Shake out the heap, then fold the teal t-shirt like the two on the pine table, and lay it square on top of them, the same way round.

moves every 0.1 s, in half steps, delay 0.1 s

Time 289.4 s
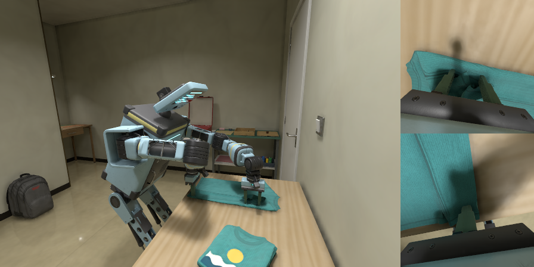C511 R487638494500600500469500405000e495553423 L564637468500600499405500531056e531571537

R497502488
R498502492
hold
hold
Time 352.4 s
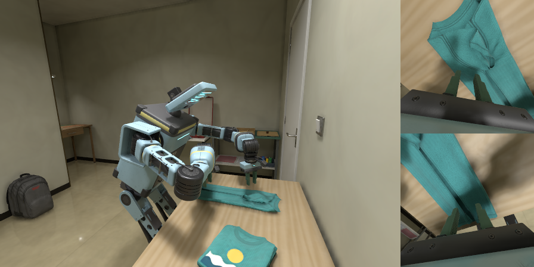C511 R508619491507597524436523427038e488573402 L569620489507600502406507466030e553567565

R498500494501526504500 L499510498504520501500
R498502494501526502500 L497510497505520503500
R498502494499524502500 L496510495505520503500
R498500494499524504500 L497510497504520501500e499494488
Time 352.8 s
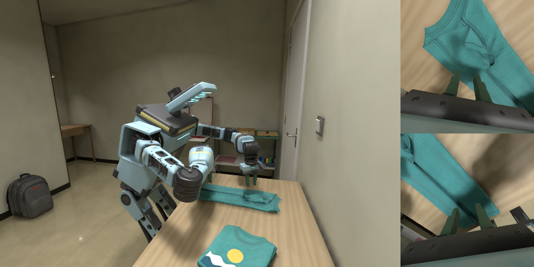C511 R507620490509597522422521441038e487574402 L568622488506600505402507481030e552567562

R499500496499524504500 L497512497504518501500
R497502497499524504500 L499512496506518500500
R497502497499524504500 L498512494506520500500
R499500496499524504500 L496512495504520501500
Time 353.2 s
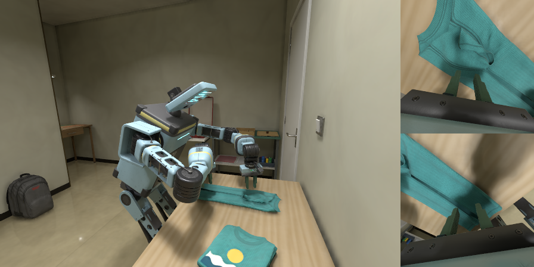C511 R507620489509598520412518456038e487574402 L568625488507599509400507496030e551567560

R499500496501524504500 L497512497505518503500
R498502499501524504500 L497514497507518502500
R499502498499526502500 L496518495507520502500
R499500498499526502500 L496522493507520504500
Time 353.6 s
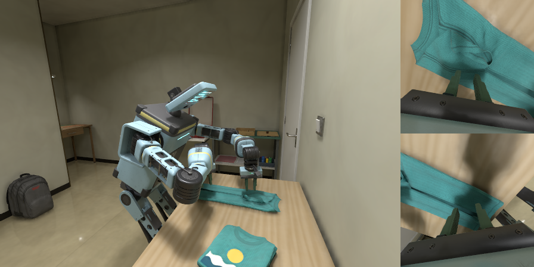C511 R506620488510598518405515473038e487576402 L567627487507599512401505511030e550567557

R499500498499524504500 L493524491509518504500
R498502499499524504500 L493522491509518502500
R497502497499524504500 L494518487507518502500
R499502498501524502500 L495514481507516502500
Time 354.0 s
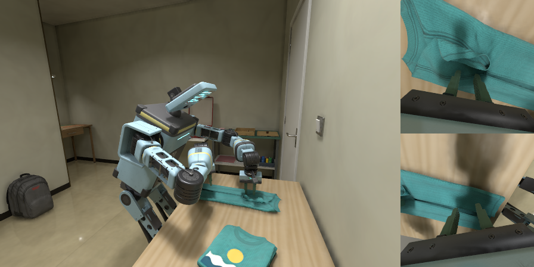C511 R506620488510598515401512491038e488577403 L566632485506598518403502525030e548569551

R499502498501524502500 L488508466505512503500
R499502498501524502500e503500503 L482504451
R499502498501526502500 L480500443
R498502499501526502500 L481498445
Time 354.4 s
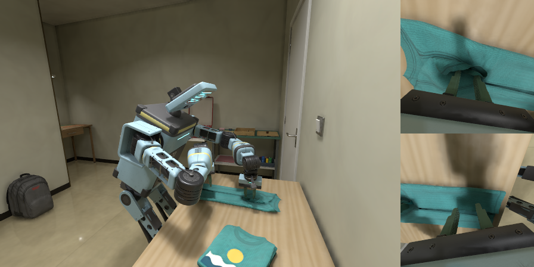C511 R506621487511598514401510510038e488578404 L563634476506598520405499532030e544570542

R498502501501522502500 L485492463498500499500
R500504500501520502500 L491484484494500500500
R500504500498518501500 L495472497494500500500e513480517
R500502500498516501500 L494464502494500500500
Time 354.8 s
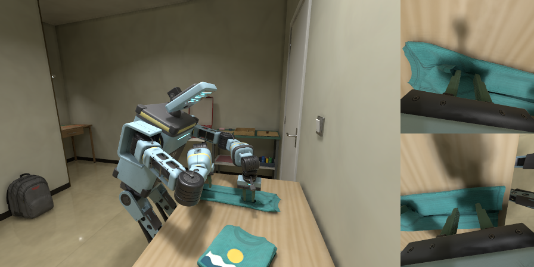C511 R506621487512599512404508527038e488579405 L560631470506598518405500532030e540569535

R498500501501512502500 L492464502
R500502500501510502500 L492470502498500501500
R500502500500506500500 L496476499498500501500
L498486501
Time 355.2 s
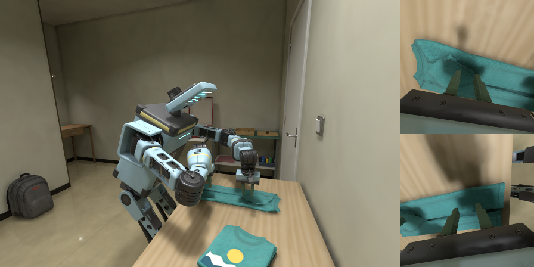C511 R506622487512599511407508535038e489580405 L559624470506599515405501532030e542565538

R500500500500502500500 L498494501
hold
hold
hold
L495498512498500501508
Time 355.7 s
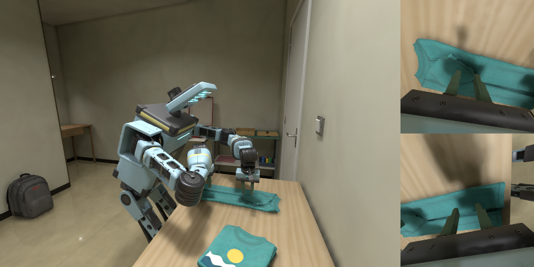C511 R506622487512599511407508536038e489580406 L558623470506599515405501532030e543564538

L489494526496500499500
L480490547492500500500
L471486566490502501500
L461486577488504501500
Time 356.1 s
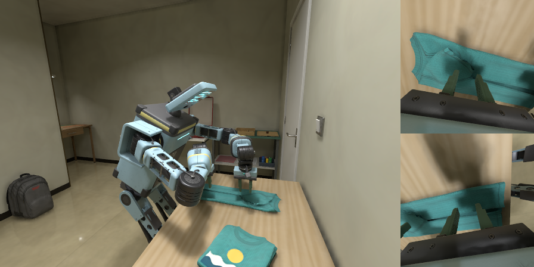C511 R506622487512599511407508536038e489580406 L556622476506599511405503532038e547565547

L455488577487504504500e528502600
L450490574487502504500
L446494569488502501500
L441500566490502501500
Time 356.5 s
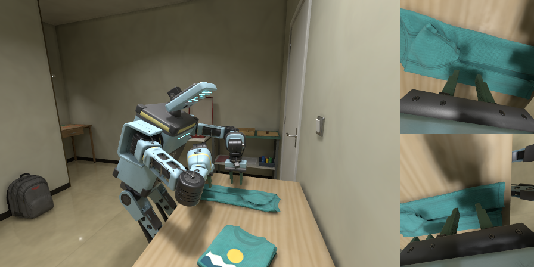C511 R506621487513599511407508536038e488580406 L547619492506600501406505534038e553566568

L438502563490502503500
L435504559488502503500
L433508558488502501500
L429510553490502501500
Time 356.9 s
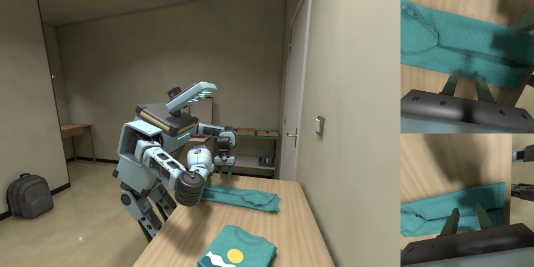C511 R506622487512599511407508536038e488580406 L533619506505600492407508535038e554569584

L432512546490502503500e492514539
L451510532494502502500
L468506521496502501500
L484504509
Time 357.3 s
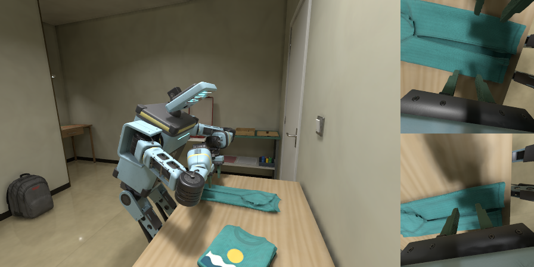C511 R506622487512599511407508536038e489580406 L520621515504599484407510536038e552573593

hold
hold
hold
B495500500
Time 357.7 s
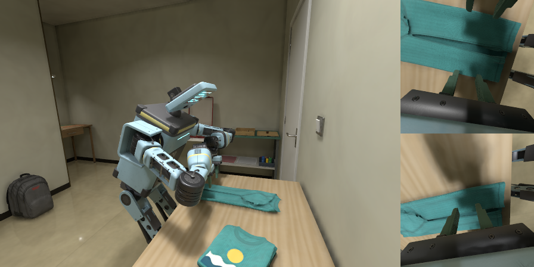C511 R506622487512599511407508536038e489580406 L518622517504599483407510536038e552574594

B483500500
B468500500
L492496502 B456500500
B453500500
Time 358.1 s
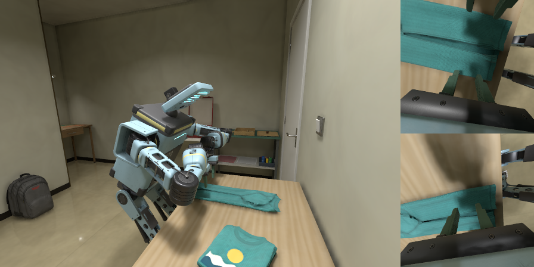C511 R497622490512599511407508536038e482580408 L510622519503599484407509536038e545573596

B461500500
B476500500
hold
hold
